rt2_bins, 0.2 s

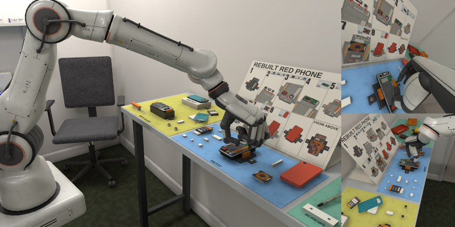R 591 -406 38, 0 -2 -100, 44 -90 2, 9, tips 24 44 155, 25 88 157, 9 62 106, -14 57 94, -30 55 84. Camera -74 -772 433, 64 68 -35, 72 -69 -2

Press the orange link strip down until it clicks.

0 132 126 128 129 129 160 237 128 128 128 128 128 128 128 128 128 128 128 128 128 128 128
